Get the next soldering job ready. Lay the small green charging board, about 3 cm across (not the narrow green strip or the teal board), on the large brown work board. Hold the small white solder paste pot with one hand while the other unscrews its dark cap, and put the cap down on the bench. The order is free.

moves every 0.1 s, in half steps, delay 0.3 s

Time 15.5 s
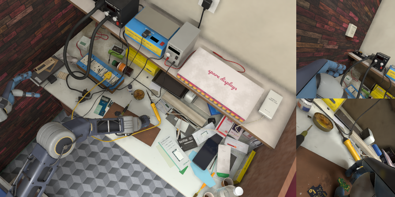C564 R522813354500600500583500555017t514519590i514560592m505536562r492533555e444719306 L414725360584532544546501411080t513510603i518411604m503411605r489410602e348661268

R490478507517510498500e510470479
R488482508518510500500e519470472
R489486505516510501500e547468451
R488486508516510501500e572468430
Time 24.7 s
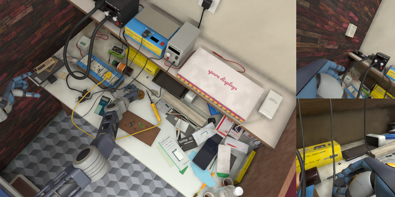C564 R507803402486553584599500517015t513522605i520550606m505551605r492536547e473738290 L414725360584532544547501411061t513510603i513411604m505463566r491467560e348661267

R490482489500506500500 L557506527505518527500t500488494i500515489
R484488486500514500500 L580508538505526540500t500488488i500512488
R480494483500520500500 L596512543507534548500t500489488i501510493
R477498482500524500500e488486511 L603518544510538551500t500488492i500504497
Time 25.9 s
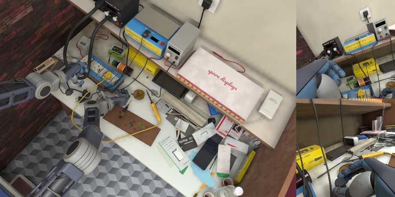C564 R499801394517553583598500480015t512522605i520550606m505551605r492536547e466730295 L460738378553584510474527407022t513485590i514438591m505464562r491467555e377669298

R488502490500510500500 L565544521517554529500
R489502492500508500500 L559544519519556524500t500501501
R491504491500508500500 L548540518519552520500
R491504491500508500500 L534532514514542515500i500499500
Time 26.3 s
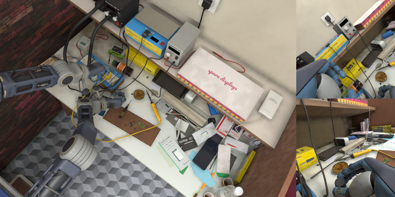C564 R495802391529553580594500466015t512522605i520550606m505551605r492536547e462729298 L477748383529595504432524430018t514483590i514441591m505464562r491467555e384681318

R492502493500506500500 L523522506509530509500
R495500496 L510512502505514504500
L502502499
hold
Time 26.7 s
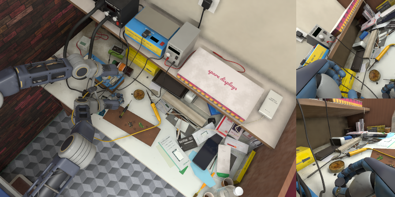C564 R493803389534553578591500459015t512522605i520550606m505551605r492536547e461730299 L488758388515598509407517467021t514484591i514437592m505464562r491467555e388698334

hold
hold
hold
L500496496
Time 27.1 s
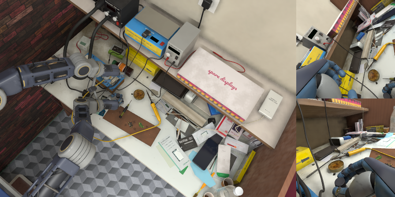C564 R493803388535553577591500459015t512522605i520550606m505550605r492536547e460730300 L489759388514599509406516470021t514484591i514437592m505464562r491467555e389702336

hold
L498496496
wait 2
Rt501513497i499492498m500494498 L503514501499500503500
Rt500506499i499497499m500497499 L506530504496500506500
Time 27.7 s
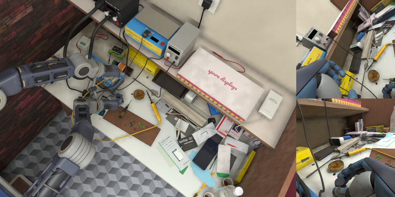C564 R493803388535553577591500459015t513522605i520550606m505550605r492536547e460730300 L489759388514599509406516470021t514484591i514437592m505464562r491467555e389701336

R499500498t500499500i500501500m500501500 L506536504495498507500
Rt500497500i500503500m500503500 L506536504496498506500
Rt500496500i500504500m500505500 L508536503496498506500
Rt500488500i501516499m500514500r500499503 L506536504495498507500
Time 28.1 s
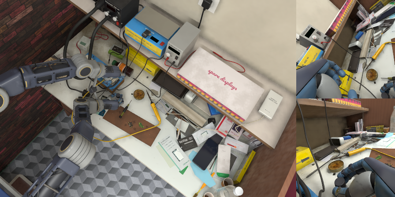C564 R493804388535553577591500459016t513522605i521550606m505550605r492536547e460730299 L489761388513599509406515470021t514484591i514437592m505464562r491467555e391704336

Rt500491500i499514499r500498505 L506536504496500506500
Rt500496500i499509499r500498505 L506536504496500506500
Rm500503500r500499505 L505536502496502506500
R497498499t500502500 L504536500497504504500
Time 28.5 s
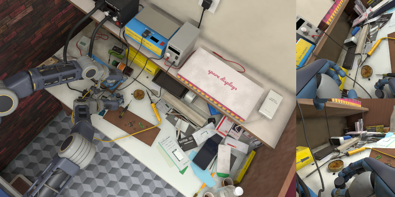C564 R493804388535553577591500459023t513519605i520554606m505554605r492536547e460730300 L491770389507600505406509468021t514484591i514437592m505464562r491467555e396710338

R497504499r500500503 L503536501497506504500
R497510499 L503534501497506504500
R498512501 L503534501499508503500
R498512501 L500534500500510500500
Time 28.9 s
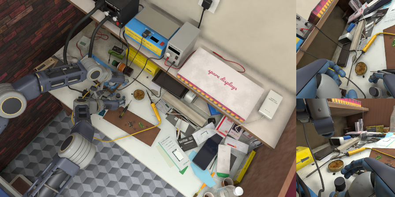C564 R493804388535553577591500459041t513512605i520565605m505565605r492533553e460730300 L492778390503600502405503469021t514484591i514437592m505464562r491467555e400717339

R497512499 L499534498500512500500
R497512499 L499530498500514500500
L499530498500514500500
L497530499500512500500
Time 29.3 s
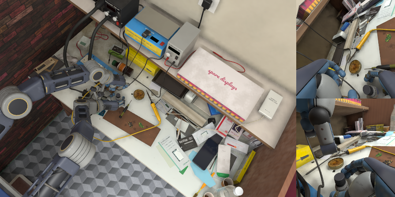C564 R492807389535553577591500459040t513513605i520565605m505565605r492533555e460733300 L493788390500600500403501476021t514484591i514437592m505464562r491467555e402725341

L499528498500512500500
L499524498500510500500
L499514498
hold
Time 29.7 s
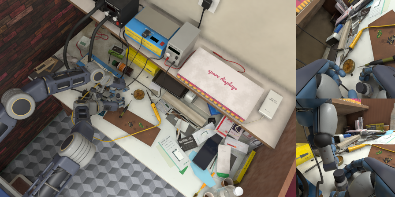C564 R492809389535553577591500459040t513513605i520565605m505565605r492533555e460734301 L493795390500600500401500486021t514484591i514437592m505464562r491467555e402732343

hold
R497500499t500502500m500499500 L495506496i500501500
R496500497t500506499i500497500m500497499r500500499 L493516495t500499500
Rt500501500i501500500m500499500r500501500 L494516496
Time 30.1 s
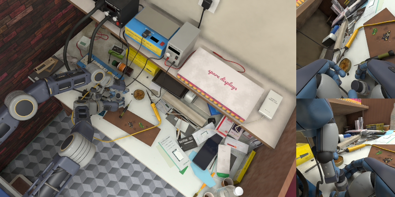C564 R492809389535553577591500459040t513513605i520565605m505565605r492533555e460734301 L493799391500600500401500490021t514484591i514437592m505464562r491467555e403736343

Rt500501500i500498500m500499500 L496514497t500499499i500501499
Rt500499500i500499500r500500501 L499514498
L499512498
L499506498
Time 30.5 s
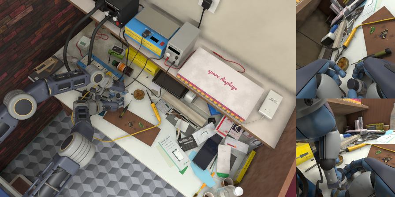C564 R492809389535553577591500459035t513516605i520564605m505564605r492534555e460734301 L492801390500600500401500490020t514484591i514438592m505464562r491467555e402736344

R499498498
Li500500501
Lt500496501i500504501
hold
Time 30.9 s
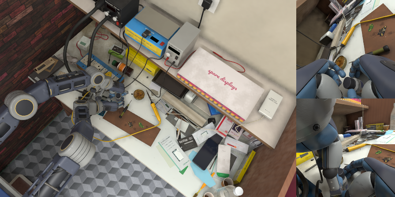C564 R492809389535553577591500459035t513516605i520563605m505564605r492534556e460734301 L492804390500600500401500490019t514483590i514439591m505464562r491467555e402738344

Lt501496500i501505500
Lt501497500i501505500
Li501505500
Lt500498500i500505500
Lt500501500i500501500
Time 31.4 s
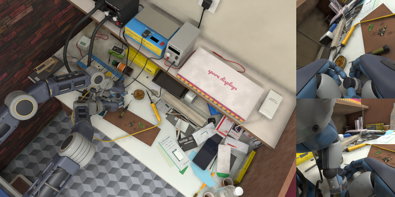C564 R492809389535553577591500459035t513516605i520563605m505564605r492534556e460734301 L492804390500600500401500490013t514479591i514443592m505464562r491467555e402738344

Lt499499498i500502498
Lt500496498i501504497m500500498r500500498
Lt500494498i501506497m500500497
Lr500500497
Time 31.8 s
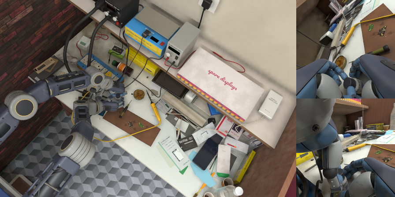C564 R492809389535553577591500459035t513516605i520563605m505564605r492534556e460734301 L492804390500600500401500490010t514478591i515446592m505464562r491467555e402738344

Lt501494498i501507498m500500497
Lm500500497r500500498
Lr500500498
Lm500500497r500500498
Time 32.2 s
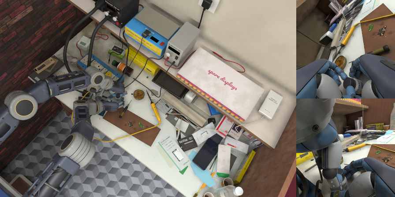C564 R492809389535553577591500459035t513516605i520563605m505564605r492534556e460734301 L492804390500600500401500490009t514477590i515447591m505464560r491467553e402738344

hold
Lm500500498r500499498
L499500498
Lm500499498r500499498
hold
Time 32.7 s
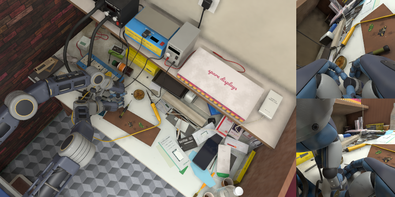C564 R492809389535553577591500459035t513516605i520563605m505564605r492534556e460734301 L492804390500600500401500490008t515476590i515447592m505464555r491467550e402738344

L496500497
Lm500499499r500499499
L499500498
R499498498t500502500i500498500m500497500
Rt500506499r500500499
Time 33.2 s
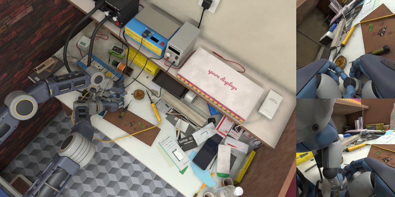C564 R492809389535553577591500459035t513516605i520563605m505564605r492534556e460734301 L492804390500600500401500490009t515476590i515447592m505463553r491465548e402738344

R496498497499498498500t501514497i500494499m500494498r500500497
Rt502520495i499490498m500491497
R497498499500500500500t502522493i499488497m499489496
R499498498t501516495i499491498m499492498r500500498
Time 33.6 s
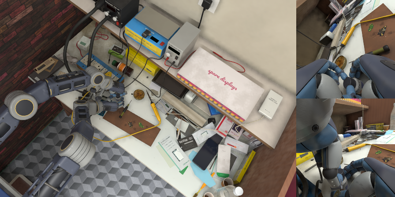C564 R492809389535553577591500459031t513518604i520562605m505561605r492534556e460734301 L492804390500600500401500490009t515476590i515447592m505462552r491465547e402738344

Rt501517495i499490498m500491498r500500498
R499502498t501518494i499489498r500500498
R499506498t502520493i499489497m500490497r500500498
R499506498t502522492i499488496m499489496r500500498
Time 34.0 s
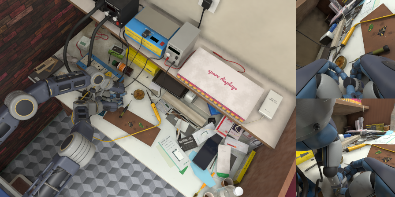C564 R491809389535553577591500459021t513525603i520558605m505558604r492534552e460734301 L492804390500600500401500490009t515476590i515447592m505462552r491465547e402738344

Rr500500498
Ri498488497r500501498
Rt501523491m500490497r500501498
Rt502525490i498487497m500489497 Lt500494497i502508496r500499500
Rt504536481i497481493m499483493r500501499 L499500498t500487494i503515492m500501502r500500501
Rt504537480i497480492m499482492 L497502499t502479489i505521486
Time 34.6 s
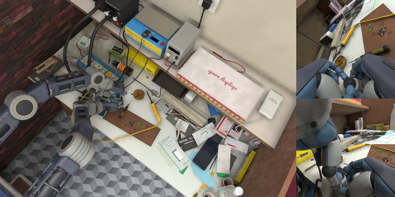C564 R491809388535553577591499459020t514524604i520557605m505557604r492535548e460734301 L492804390500600500401500490009t515476590i515447592m505462552r491465547e402738344

Rt504538479i497478491m499481491r500501499 Lt502478488i505522485m500500501
Ri498478492m500481492 Lt502477487i505523484m500500499r500500499
Lr500499499
Lm500500499
hold
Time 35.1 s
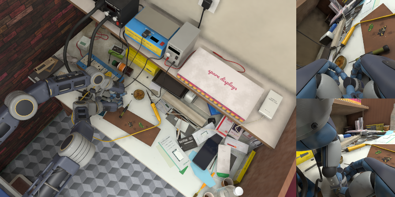C564 R491809388535553577591499459019t513525604i519557605m504556604r492536547e460734301 L492805390500600500401500490008t515476590i515447591m505463554r491464548e402738344

L499502498
Lt503476486i506524483
L499502498501478502500t503475485i506525482
L499502498501450502500
L497502499500458500500
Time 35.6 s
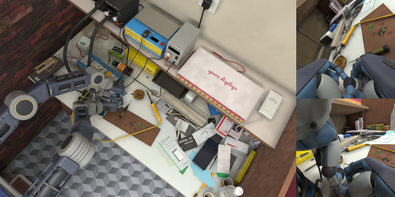C564 R491809388535553577591499459019t513525604i519556605m505556604r492536547e460734301 L492805390500600500401500490008t515476590i515447592m505462553r491464547e402738344

L497502499501482497500
hold
L496502502500498500500
hold
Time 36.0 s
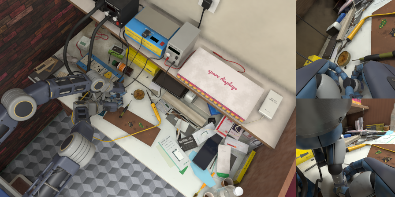C564 R491809389535553578591499459019t513525604i519557605m505556605r492536547e460734301 L492804390500600500406500467008t512475591i515447592m505462553r491464547e404730341

L498504501501498502500
L497504499501476502500
L497504499500450500500
L496504502500456500500
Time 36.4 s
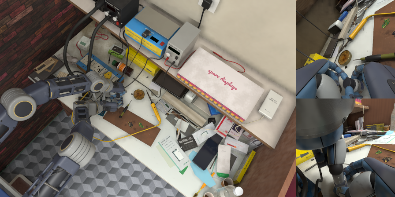C564 R491809389535553578591499459019t513525604i519557605m505556605r492536547e460734301 L492804390500600500406500465008t511475591i515447592m505462553r491464547e404729341

L496502502500480500500
Lt509475484
hold
L496504500
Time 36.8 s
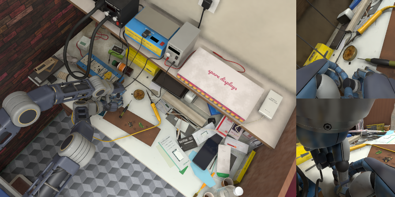C564 R491809389535553578592499460019t512526603i519557606m505557605r492536547e460734301 L492804390500600500417500444008t509475591i516447592m505462553r491464547e409724334

L496504500500488500500
L496504502500474500500t510475484
L496504502500478500500
hold
Rt506536480i498478491m499479490
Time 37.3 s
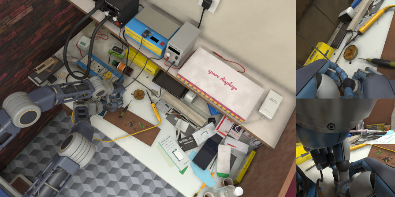C564 R491809389534553578592499460019t512526603i519557606m505557605r492536547e460734301 L492804390500600500420500440008t509475591i516447592m505462553r491464547e411723333

Lt512475483
L494504501500496500500
L496504500500486500500
L496504500500476500500
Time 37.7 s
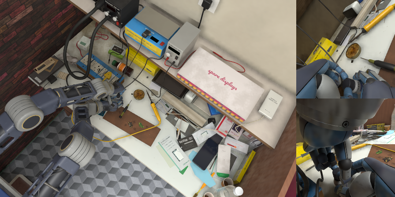C564 R491809389534553578592499460019t512526603i520557606m506557605r492536547e460734301 L492804390500600500426500433007t509475591i516447592m505462553r491464547e413722330

L496504500500478500500
R500504496
Rt508536481i494478491m495478489
hold
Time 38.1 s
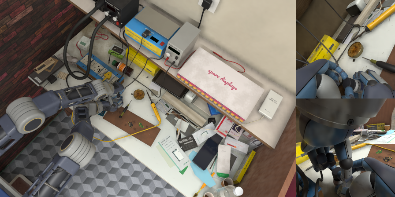C564 R491809389534553578592500460018t511526603i523557606m509557606r492536547e460734301 L492804391501600501432501427008t511475591i516447592m505462553r491464547e416721327

Rt509536480m496477488
L496504500499486503500
L494504501498474501500
L494504501500478500500
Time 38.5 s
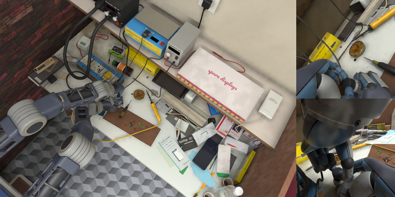C564 R491809389534553578592500460018t511527603i521557606m507558606r492536547e460734301 L492804391501600501434501425008t511475591i516447592m505462553r491464547e417721325

R500506496 Lt511475482i505524482
hold
Rt510536480i497476490m498478488 L494504501498496501500
hold
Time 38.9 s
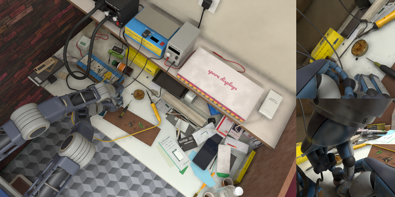C564 R491809389534553578592500460018t511526603i520557606m506557606r492536547e460734301 L492804390501600501443501418008t510475591i516447592m505462553r491464547e420722322

hold
L497504499500486500500
L497504499500474500500t508475483i506524483
R499502498 L501504497500478500500
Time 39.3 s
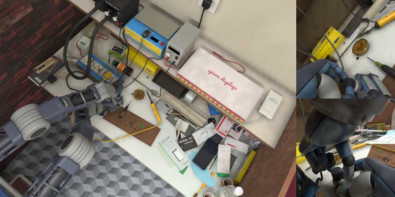C564 R491810389534553578592500460018t513526603i524556606m511557605r492536547e460734301 L492804391500600500444500417008t513475591i515447592m505462553r491464547e420722322

Lt501476485
hold
hold
R497502499t507535482i492478491m494479489 L500502496500516500500t497477487i505522485
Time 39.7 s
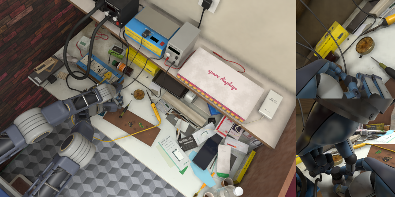C564 R491810388535553577591499459018t515526603i525556606m510556605r492536546e460734301 L491804391500600500455500411007t523475590i515447592m505462553r491464547e423723318

Rt506531485i493480492m494481490 L502502495500528500500t497480490i505519488
Rt506528488i495482493m494483492 L502502495500520500500t496483491i504518489
R497502499t504527489i498484494m496486494 Lt496485492i504517490
Rt503525490i497485495m500490496 L498504496498502501500t496486493i503516491
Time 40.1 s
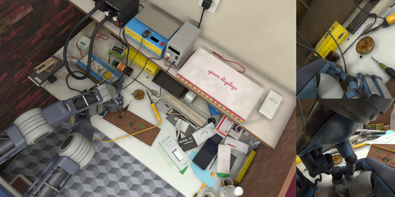C564 R491810388535554577591499459018t516525603i524556606m510556605r492536546e460734301 L491804391500600501454501411007t524475590i515448592m505462553r491464547e422723319

Rt502525490i498486495m501491496 Lt496486494i503515492
Rt502524491i498487496 Lt496487494
Rt501523492m500491497 L499498498500500500500
hold
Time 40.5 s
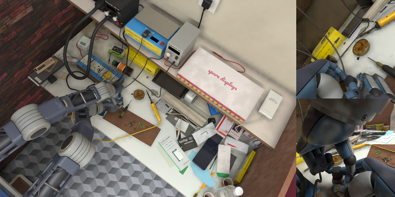C564 R492809388535553577591499459019t518524604i520556605m504554604r492536547e460734301 L492804391501600501444501417007t522475590i515447592m505462553r491464547e420722322

Rt501524491
Li502515491
Rt500524491 Lt499488495i501513493
Rt500522492i499487496 Lt500495498i501506497
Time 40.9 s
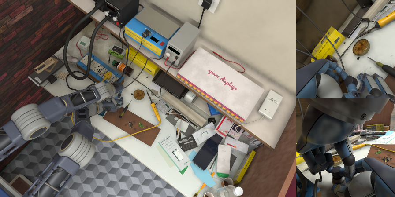C564 R492809388535553577591499459019t517524604i520557605m505555604r492536547e460734301 L492804391500600501444501417008t519476591i516447592m505462553r491464547e420722322

Lt500501500i501499500
Lt500503500i501497500
Lt500505500i501495500
Rt500522492i498488496m500492497 Lt498506501i500493500m500501504r500501503
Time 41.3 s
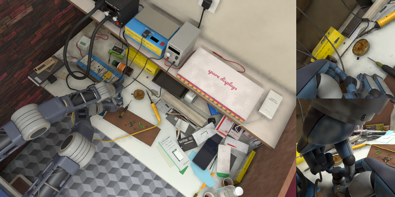C564 R491809388535553577591499459019t516524604i520557605m504555605r492536547e460734301 L492804391500600501444501417008t518476591i515447592m505462553r491464547e420722322

Lt497503500i499495500m500501506r500502505
Lt497500499i499498499m500501507r500502506
Rt499522492 L499498498500502500500t498498499i499500499m500500505r500501505
L501500497500526500500t498499500m500500504
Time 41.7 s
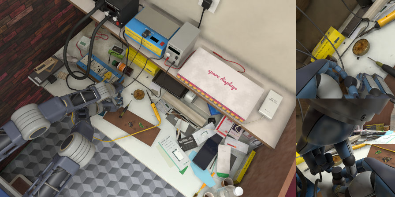C564 R491809388535553577591499459019t516524604i520557605m504555605r492536547e460734301 L492804391500600500444500417016t518481591i516442592m505463554r491464547e420722322

L502504495498558501500r500500502
Rt499522492 L500502496498572501500
R497504499 L501496497500576500500
L500494500502578499500
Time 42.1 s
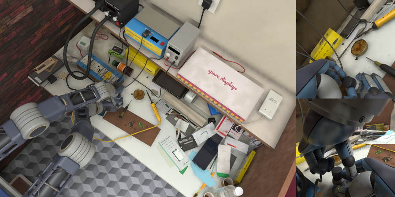C564 R491809388535553577591499459019t515524604i520557605m505555605r492536547e460734301 L492805391500600500437500422016t515481590i515440591m505464561r491466554e418722324

Rt499521493 L498496501499574498500
R499504498 L496498500499550498500
Rt499522492 L496498500499520498500
hold
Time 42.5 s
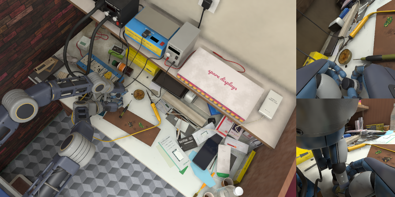C564 R491809388535553577591499459020t515524604i520557605m505555605r492536547e460734301 L493805390499600501408499461016t514481591i514440591m505464562r491466555e404730341

hold
hold
R497504499 L499498498
hold
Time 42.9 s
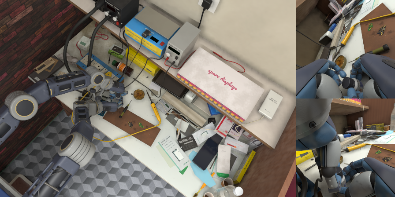C564 R491809389535553577591499459020t514524604i520556605m505555605r492536547e460734301 L492805390500600500400500490016t514481591i514440591m505464562r491466555e403738344

L500498500
L499498503t500495499i500505500
Rt499522492
Lt500496500i500505500
Li500505500
Lt500503500i500503500
